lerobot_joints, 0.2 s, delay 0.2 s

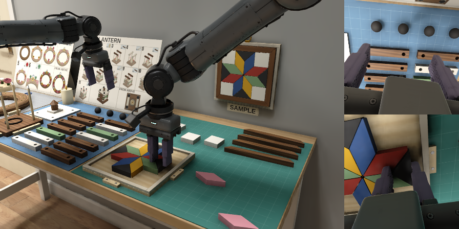R joints 26 53 -103 114 -27 -55 122, 117 -214 839, 0 1 -100, -1 -100 -1, 31. L joints -22 7 -12 118 -4 -86 11, 326 186 940, 16 -1 -99, -11 -99 0, 94. Torso joints 788. Base. Camera -453 -603 1219, 80 49 -35, 52 -85 -1
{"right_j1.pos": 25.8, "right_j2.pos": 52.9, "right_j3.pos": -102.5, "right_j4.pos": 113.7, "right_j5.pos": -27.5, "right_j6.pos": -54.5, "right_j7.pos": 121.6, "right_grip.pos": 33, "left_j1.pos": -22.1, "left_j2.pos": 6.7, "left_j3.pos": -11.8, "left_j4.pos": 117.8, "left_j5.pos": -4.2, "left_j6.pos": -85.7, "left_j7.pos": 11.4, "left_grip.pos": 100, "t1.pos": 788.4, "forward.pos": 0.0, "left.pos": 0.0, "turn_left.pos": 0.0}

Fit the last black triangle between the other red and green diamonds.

{"right_j1.pos": 25.7, "right_j2.pos": 52.8, "right_j3.pos": -102.6, "right_j4.pos": 113.6, "right_j5.pos": -27.3, "right_j6.pos": -54.6, "right_j7.pos": 121.5, "right_grip.pos": 50, "left_j1.pos": -22.1, "left_j2.pos": 6.7, "left_j3.pos": -11.8, "left_j4.pos": 117.8, "left_j5.pos": -4.2, "left_j6.pos": -85.7, "left_j7.pos": 11.4, "left_grip.pos": 100, "t1.pos": 788.4, "forward.pos": 0.0, "left.pos": 0.0, "turn_left.pos": 0.0}
